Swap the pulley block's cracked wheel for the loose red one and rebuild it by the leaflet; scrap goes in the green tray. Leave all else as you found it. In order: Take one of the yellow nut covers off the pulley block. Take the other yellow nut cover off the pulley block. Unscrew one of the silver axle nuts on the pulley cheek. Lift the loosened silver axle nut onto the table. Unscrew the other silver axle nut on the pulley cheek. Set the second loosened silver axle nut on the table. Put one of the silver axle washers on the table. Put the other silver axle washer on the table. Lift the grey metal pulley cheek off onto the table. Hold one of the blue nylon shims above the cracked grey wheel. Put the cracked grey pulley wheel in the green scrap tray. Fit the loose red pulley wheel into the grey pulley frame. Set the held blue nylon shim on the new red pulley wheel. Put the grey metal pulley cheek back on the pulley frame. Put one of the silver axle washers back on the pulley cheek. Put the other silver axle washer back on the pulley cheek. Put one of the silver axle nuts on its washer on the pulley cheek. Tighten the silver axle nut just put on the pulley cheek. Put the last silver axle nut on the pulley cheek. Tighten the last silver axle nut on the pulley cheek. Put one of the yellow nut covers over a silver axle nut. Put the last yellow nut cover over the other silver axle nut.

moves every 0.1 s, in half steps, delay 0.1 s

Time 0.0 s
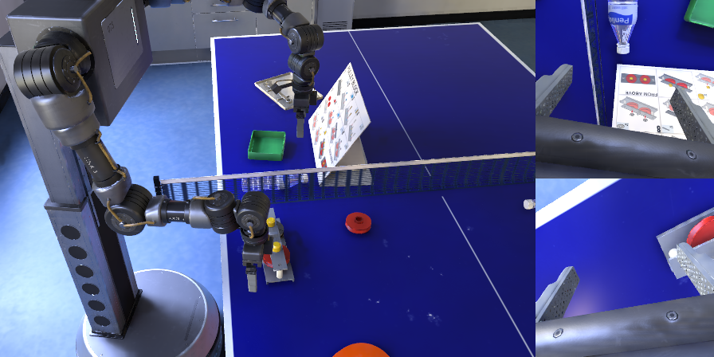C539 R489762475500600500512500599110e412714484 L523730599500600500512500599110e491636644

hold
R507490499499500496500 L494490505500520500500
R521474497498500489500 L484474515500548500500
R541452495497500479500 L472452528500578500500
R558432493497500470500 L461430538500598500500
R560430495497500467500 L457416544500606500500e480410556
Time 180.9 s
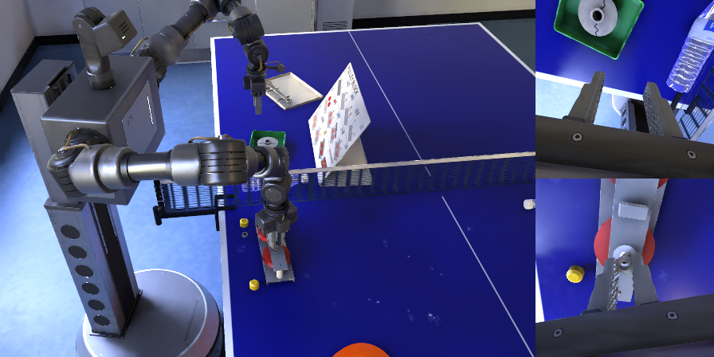C539 R502771508500600500586500551016e474665466 L487736635500600500514500401044e456651685

hold
R499506501
R500508500
R500512500
R500512500
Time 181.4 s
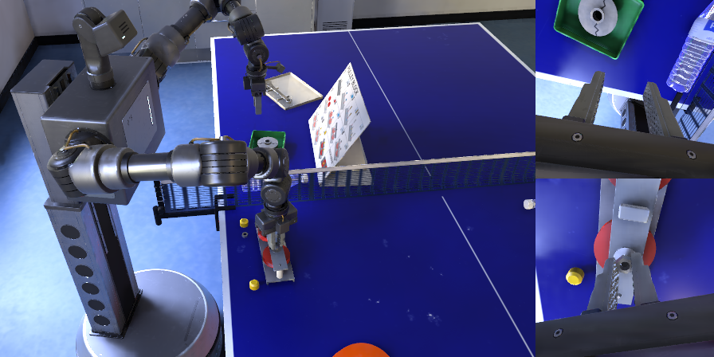C539 R502772508500600500586500551016e475666466 L487736635500600500514500401044e456651685

hold
hold
hold
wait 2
R500504500500544500500
R500504500500590500500
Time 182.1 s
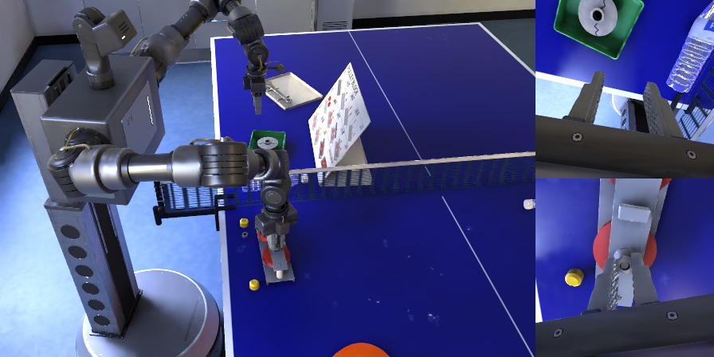C539 R502773508500600500586500551016e475666466 L487736635500600500514500401044e456651685

R500504500500614500500
R500504500500616500500
R500504500500616500500
R500504500500616500500
R500504500500618500500e500520492
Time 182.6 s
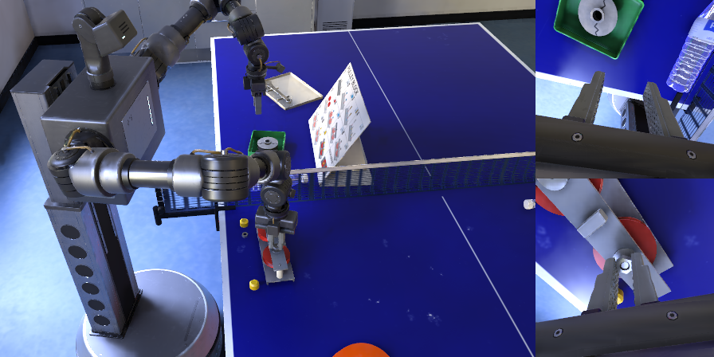C539 R502773508500600500594500466016e475672462 L487736635500600500514500401044e456651685

R499504501500618500500
R499504501500616500500
R499504501500616500500
R499504501500616500500
R499504501500616500500e500508497
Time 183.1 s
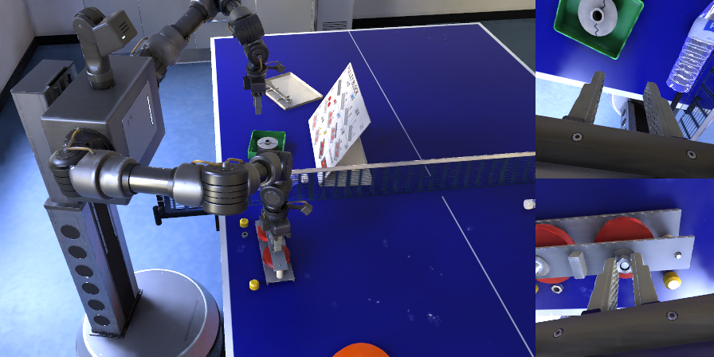C539 R502773508500600500511500401016e475679459 L487736635500600500514500401044e456651686

R499504501500618500500
R499504501500616500500e501498507
R499504501500616500500e500498500
R499504501500616500500e501502504
R499504501501616501500e500500500
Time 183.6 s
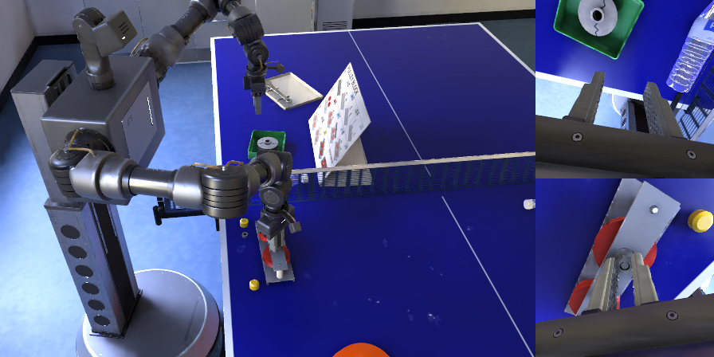C539 R502773507500600500422500438016e475679459 L487736635500600500514500401044e456651685

R499504501501616501500
R499504501500616500500e500502500
R499504501500616500500e501502504
R499504501500616500500e501504504
R499504501500616500500e501500504
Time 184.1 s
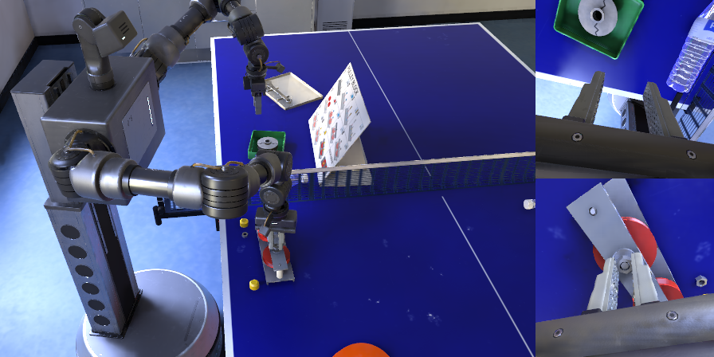C539 R502773507500600500406500533016e475679459 L487735635500600500514500401044e456651685

R499504501501616501500
R499504501501614501500e500506500
R499504501500594500500e501498504
R500504500500570500511
R500504500500540500500
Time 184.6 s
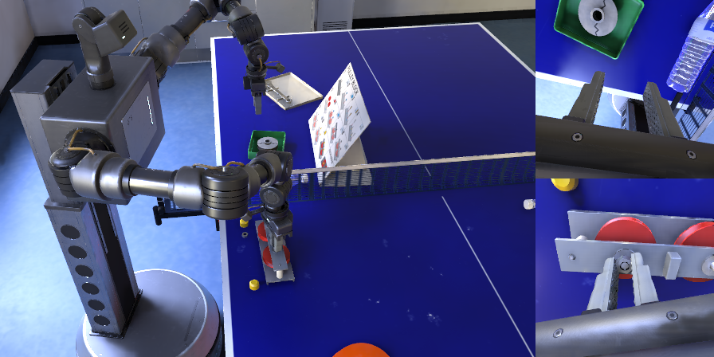C539 R502773508500600500468500595016e475679459 L487735635500600500514500401044e456650685

hold
hold
hold
hold
hold
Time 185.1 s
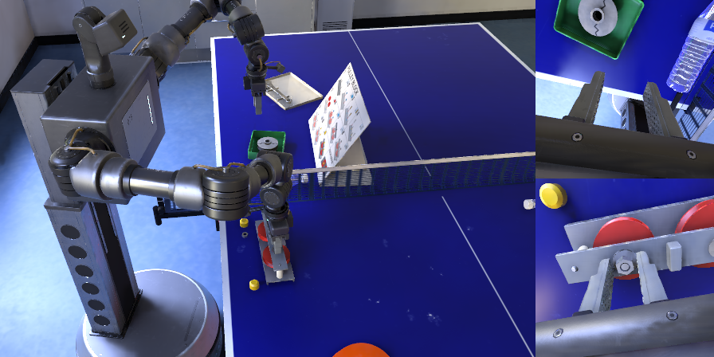C539 R502774508500600500479500598027e475680459 L487735635500600500514500401044e456650686

hold
R500500500500454500500
R500500500500408500500e500476506
R499498501500382500500
R499498501500380500500
R500498500500380500500e500474508
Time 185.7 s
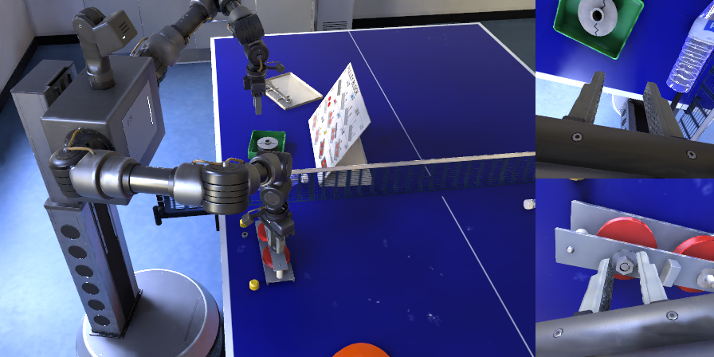C539 R502774508500600500427500568027e475676461 L487736635500600500514500401044e456651685

R501500499500380500500
R500500500500380500500e501474516
R500500500500380500500
R499498499500380500500e499470517
R499498499500380500500
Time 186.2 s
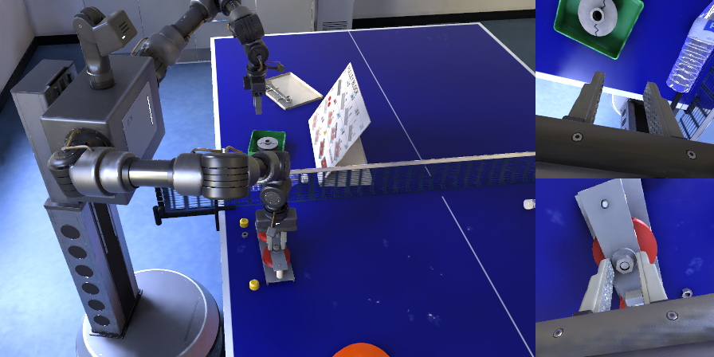C539 R502774508500600500405500470027e475669464 L487736635500600500514500401044e456651685

R500500500500382500500e500488508
R500500500500382500500
R500500500500382500500e500502500
R500498500500380500500
R499500499500380500500e500504497
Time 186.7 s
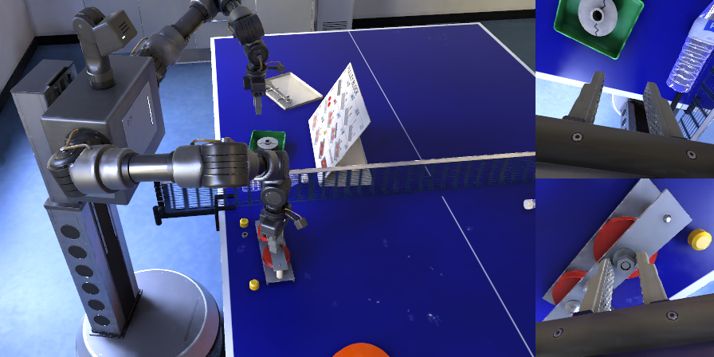C539 R502773508500600500467500406027e475667466 L487736635500600500514500401044e456651686

R500500500500380500500
R500500500500380500500e500506494
R500500500500380500500
R499500499500380500500e499504493
R500500500500380500500
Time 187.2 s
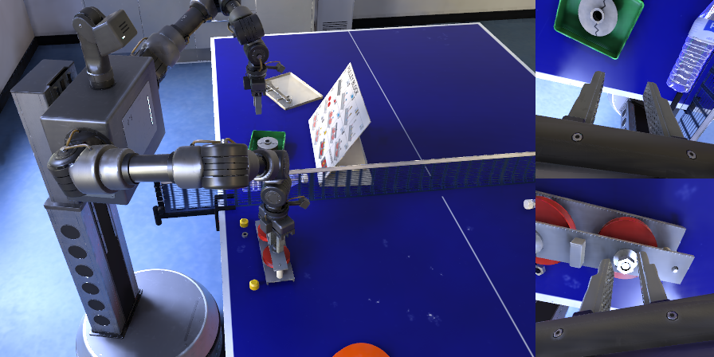C539 R502773508500600500574500432027e475667466 L487736635500600500514500401044e456651686

R500500500500382500500e500504497
R500498500500380500500
R499500499501380501500e499502493
R500500500501384501500
R500500500500404500500
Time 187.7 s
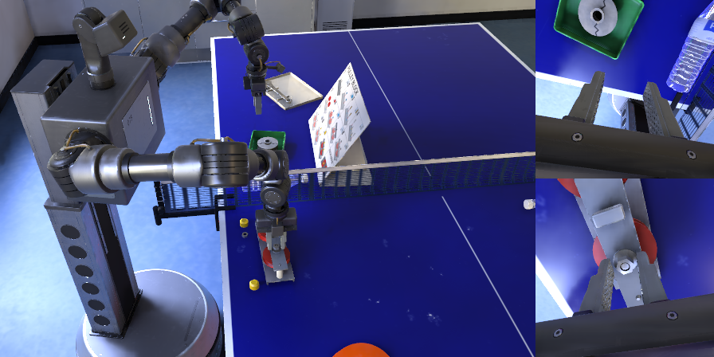C539 R502773508500600500598500519027e475667466 L487736635500600500514500401044e456651685

R500498500500428500500
R500498500500460500500
R500500500500484500500
R500500500
R500500500500500500482
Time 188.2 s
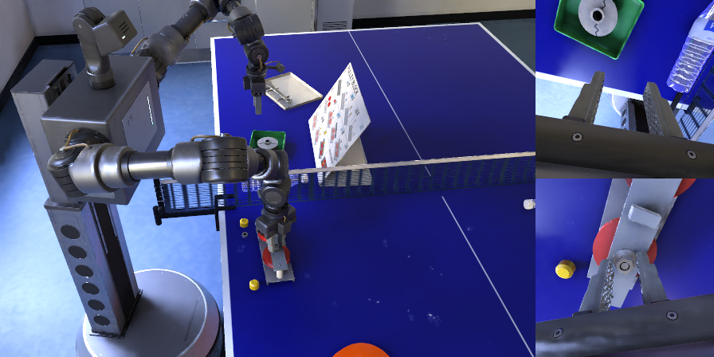C539 R502773508500600500574500567027e475665467 L487736635500600500514500401044e456651685

hold
hold
hold
hold
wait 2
R500500500500546500500
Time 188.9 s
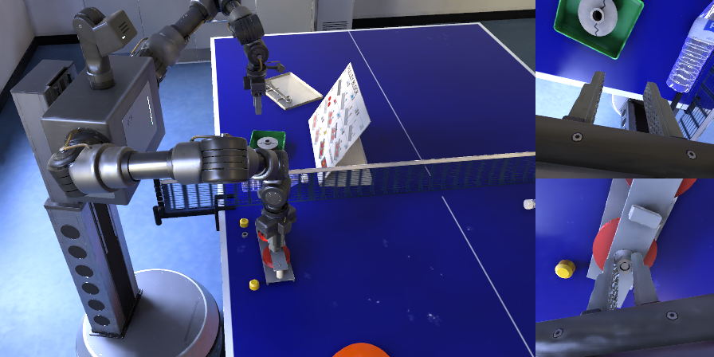C539 R502773508500600500574500567016e475665468 L487736635500600500514500401044e456651685

R500500500500594500500
R500500500500618500500
R500500500500620500500
R500500500500618500500
R500500500500620500500
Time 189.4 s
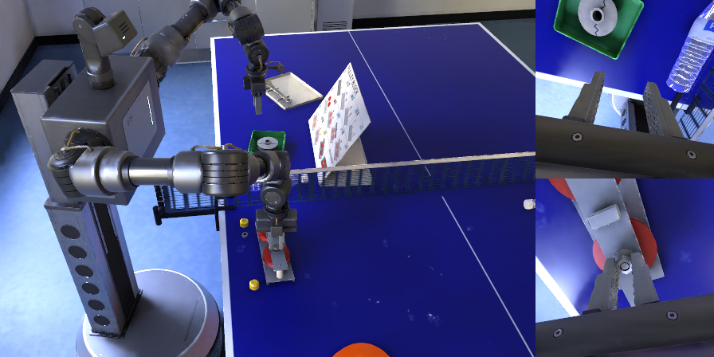C539 R502773508500600500598500480016e475671463 L487736635500600500514500401044e456651685

R500500500500618500500
R500500500500620500500
R499500501500618500500e500520494
R499500501500620500500
R499500501500620500500
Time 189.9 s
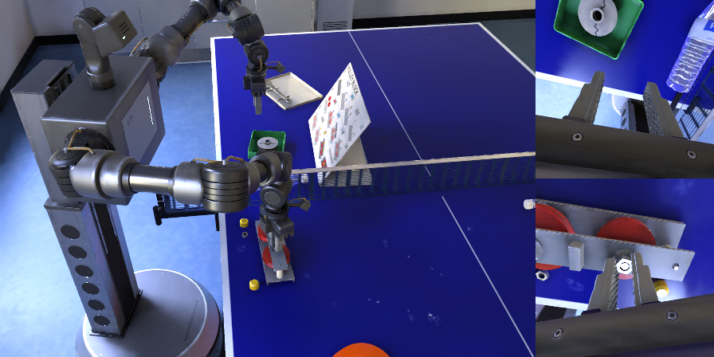C539 R502773508500600500542500409016e475676460 L487736635500600500514500401044e456651686

R499500501500620500500e500520497
R499500501500618500500e500502497
R499500501500620500500
R499500501500620500500e500496500
R499500501500620500500
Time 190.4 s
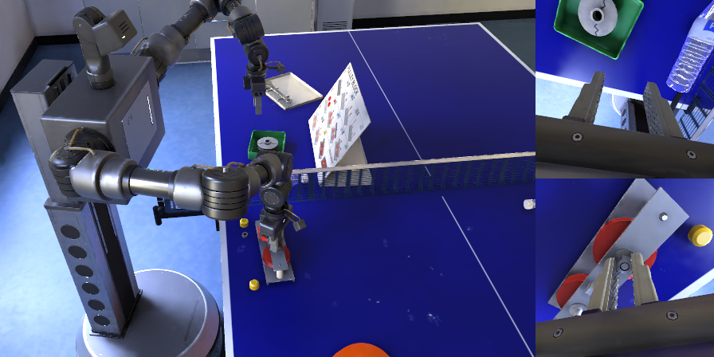C539 R502773508500600500434500425016e475680459 L487736635500600500514500401044e456651685

R499500501500618500500e501496507
R499500501500618500500e500496500
R499500501500618500500e500498500
R499500501501618501500e500500500
R499500501501618501500
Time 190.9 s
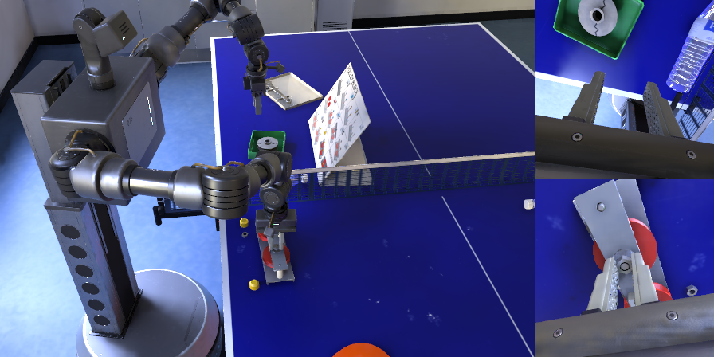C539 R502774507500600500400500509016e475679459 L487736635500600500514500401044e456651685

R499500501500620500500e500498500
R499500501500620500500e500498500
R499500501500616500500
R499500501501596501500e500510500
R500500500501570501511e500494500
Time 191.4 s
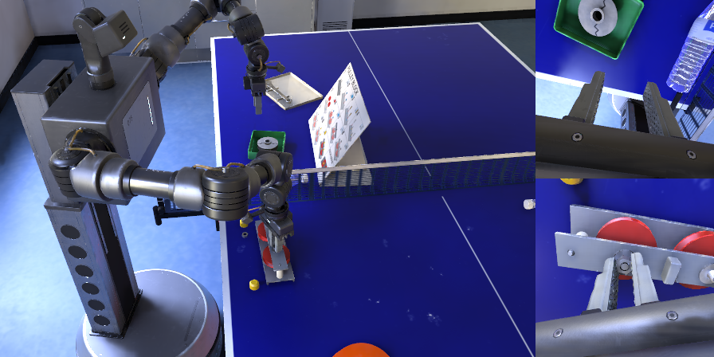C539 R502774508500600500455500590016e475680459 L487736635500600500514500401044e456651685

R500500500500538500500
R500500500500516500500
R500500500
hold
hold
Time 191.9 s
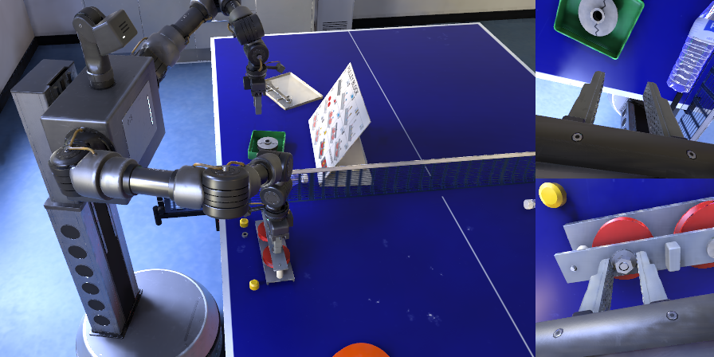C539 R502774508500600500478500598027e475680459 L487736635500600500514500401044e456651686

hold
hold
R500500500500454500500
R500500500500406500500e501480510
R500498500500382500500
R500498500500382500500e500470508
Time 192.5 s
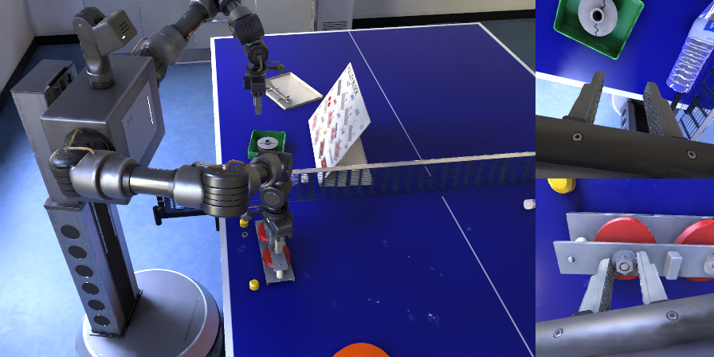C539 R502774508500600500450500587027e475678460 L487736635500600500514500401044e456651686

R500498500500380500500
R500500500500380500500
R500500500500380500500e499472514
R500500500500380500500
R500498500500380500500
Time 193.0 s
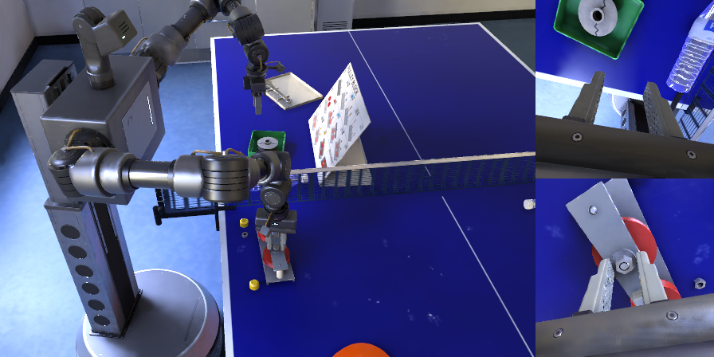C539 R502774508500600500400500500027e475671463 L487736635500600500514500401044e456651685

R499498501500380500500
R500500500500382500500e498486504
R499500499500380500500
R500500500501380501500e500500500
R500500500500380500500e500502497
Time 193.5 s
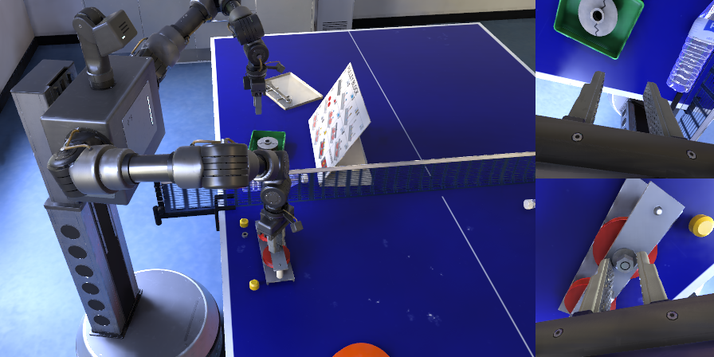C539 R502774508500600500460500409027e475667466 L487736635500600500514500401044e456651685

R500500500500382500500e500506494
R499500499500382500500
R500500500500380500500e499500496
R500500500500380500500
R500500500500382500500e500504497
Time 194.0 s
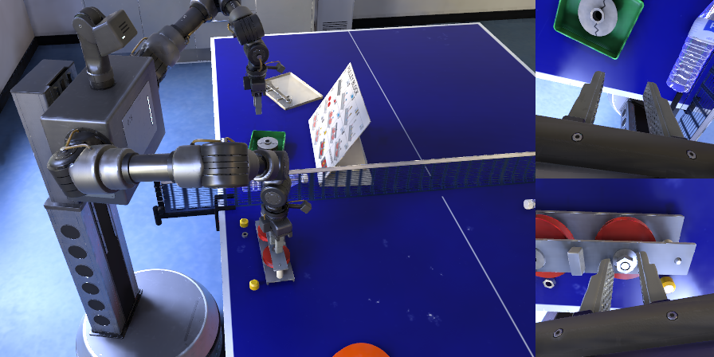C539 R502774508500600500559500419027e475667466 L487736635500600500514500401044e456651686

R500498500500382500500
R500500500501380501500e500504497
R500500500500380500500e500506494
R500500500500380500500e500506494
R499500499500384500500
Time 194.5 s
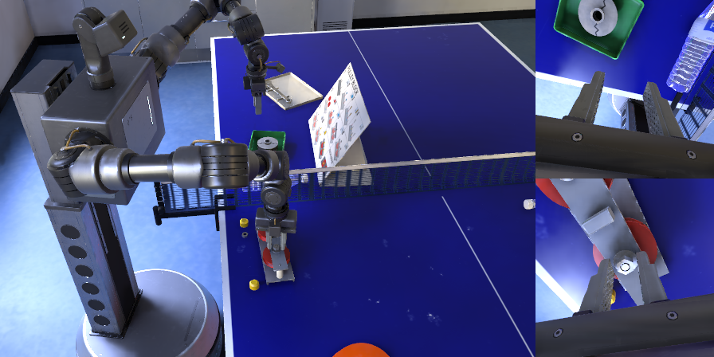C539 R502774508500600500600500510027e475667466 L487735635500600500514500401044e456651685

R500500500500402500500
R500498500500428500500
R500498500500460500500
hold
R500500500
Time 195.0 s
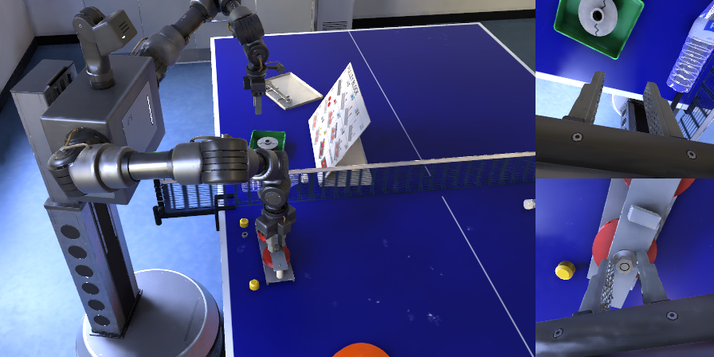C539 R502773508500600500574500568027e475665467 L487736636500600500514500401044e456651685

R500500500500500500482
hold
hold
hold
hold
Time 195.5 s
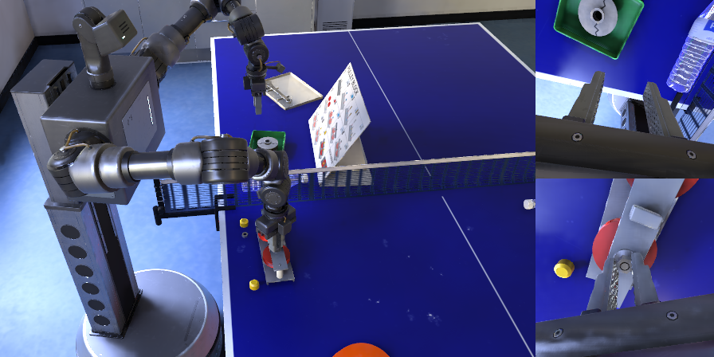C539 R502774508500600500573500568016e475665467 L487736635500600500514500401044e456651685

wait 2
R500500500500546500500
R500500500500594500500
R500500500500618500500
R500500500500620500500
R500500500500620500500e499520484
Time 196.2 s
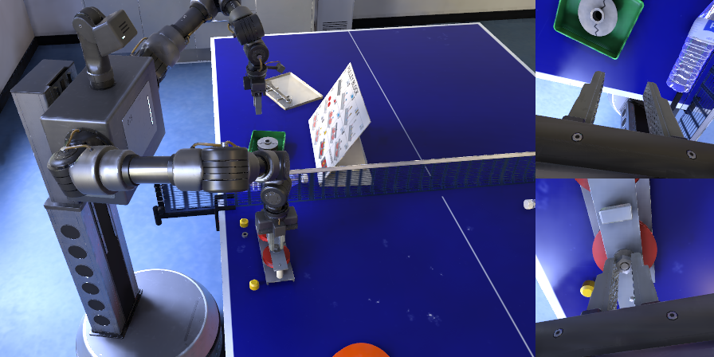C539 R502774508500600500600500502016e475670464 L487736635500600500514500401044e456651686

R500500500500620500500
R500500500500620500500
R499500501500618500500
R499500501500620500500
R499500501500620500500
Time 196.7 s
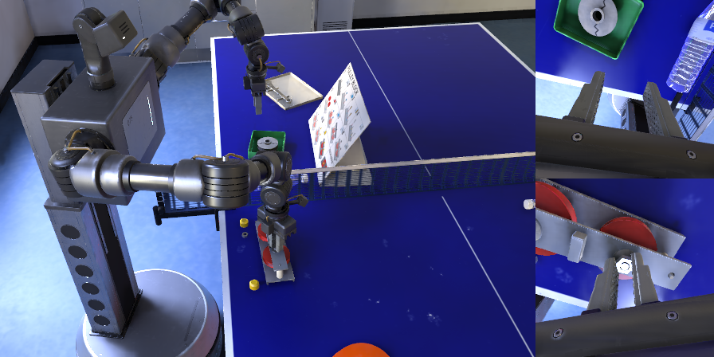C539 R502774508500600500552500415016e475676461 L487735635500600500514500401044e456651686

R499500501500620500500e499522487
R499500501500618500500
R499500501500620500500e500504500
R499500501500620500500
R499500501500618500500e500496500
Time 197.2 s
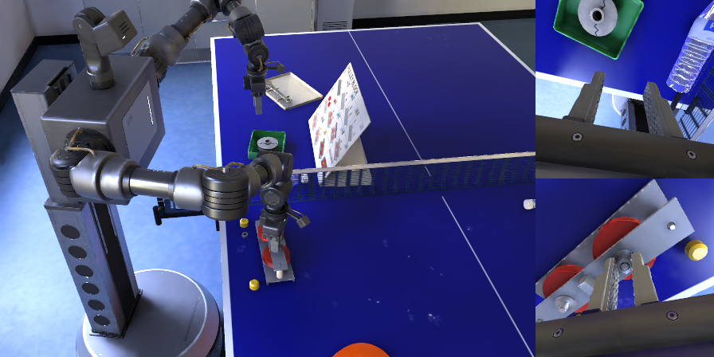C539 R502774508500600500452500412016e475680459 L487736635500600500514500401044e456651685

R499500501500620500500e500496500
R499500501500620500500e500500500
R499500501500620500500e500502500
R499500501500618500500e500502500
R499500501500618500500e501496507
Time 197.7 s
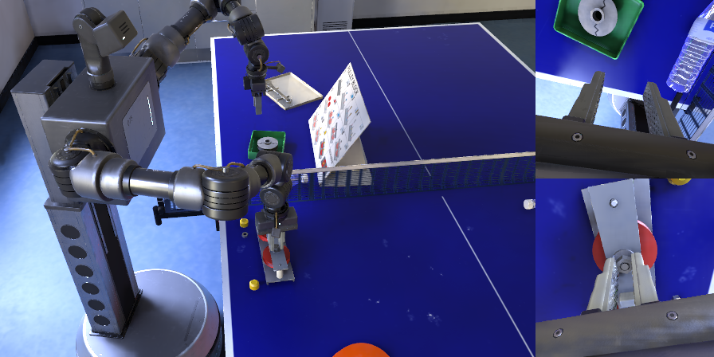C539 R502774508500600500400500498016e475680459 L487735635500600500514500401044e456651685

R499500501500620500500
R499500501500620500500e500502500
R499500501500620500500e500496500
R499500501500616500500
R499500501500596500500
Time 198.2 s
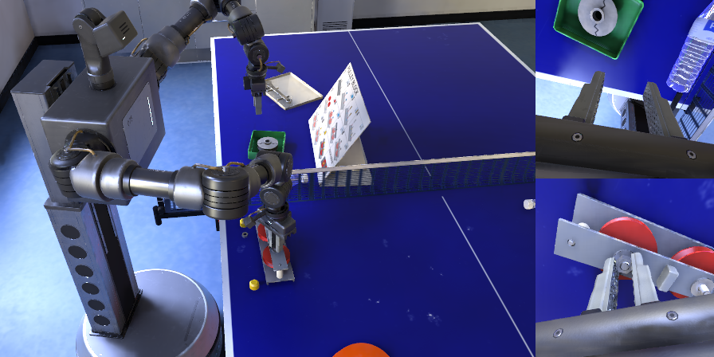C539 R502774508500600500439500580016e475680459 L487736635500600500514500401044e456651685

R500500500500570500511
R500500500500540500500
hold
hold
hold
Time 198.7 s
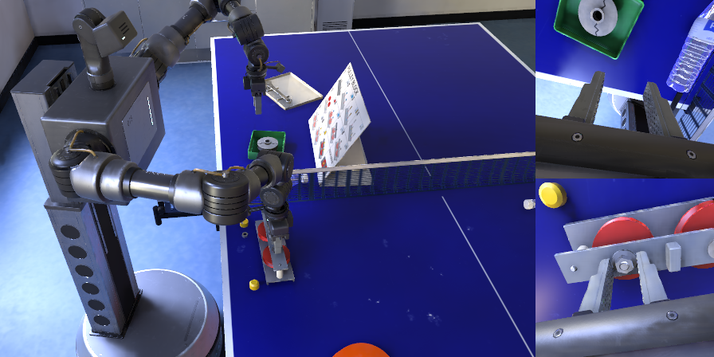C539 R502774508500600500479500598027e475683459 L487736636500600500514500401044e456651686

hold
R500500500500454500500e501488504
R500500500500406500500
R499500501500382500500e501474507
R497500500500382500500
R500498500500382500500e500468508
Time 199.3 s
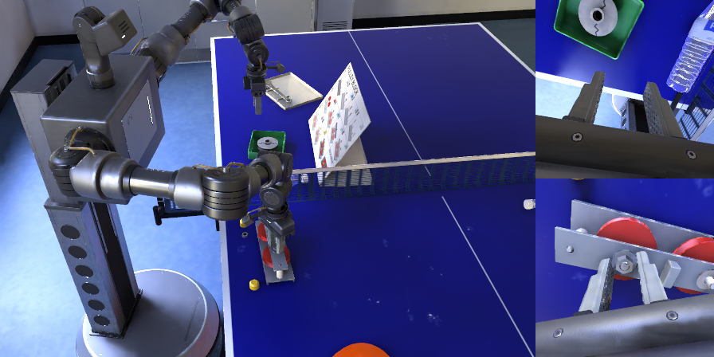C539 R502774508500600500426500567027e475678460 L487736635500600500514500401044e456651685

R500498500500380500500
R500498500500380500500
R500500500500380500500
R500500500500382500500e499474511
R501500499500380500500
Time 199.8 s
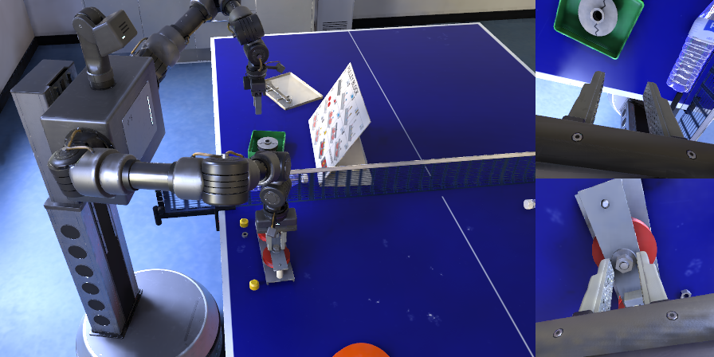C539 R502774508500600500402500480027e475673462 L487736635500600500514500401044e456651685

R500498500500380500500e499470517
R500500500500380500500
R500500500500382500500e500492506
R499500499500380500500
R499500499500380500500e500502497
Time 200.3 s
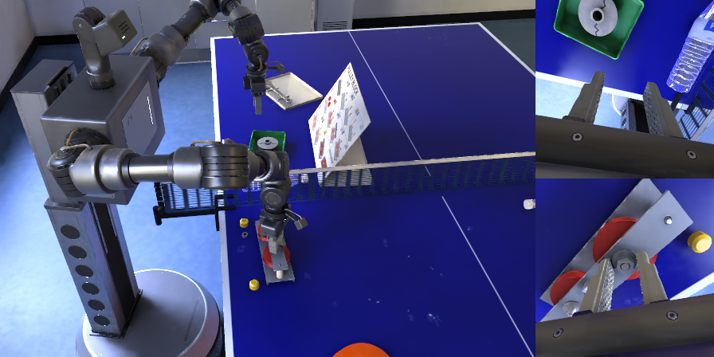C539 R502774508500600500469500405027e475668466 L487736636500600500514500401044e456651685

R500498500500382500500
R500500500500380500500e500504497
R500500500500380500500
R499500499500380500500e500504497
R500498500500380500500
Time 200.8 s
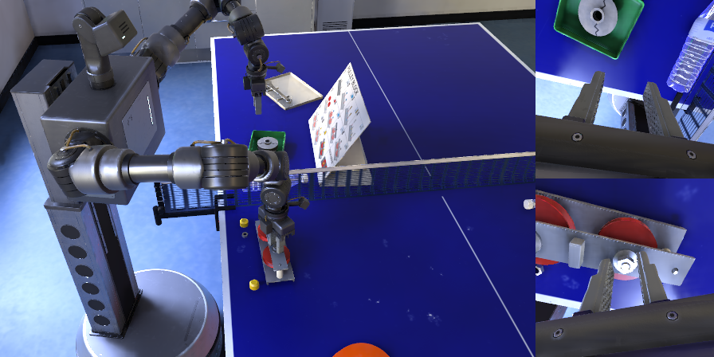C539 R502774508500600500574500433027e475667466 L487736635500600500514500401044e456651685

R500500500500380500500e500504497
R500500500500380500500
R500500500500382500500e500506497
R500500500500384500500
R500500500500404500500
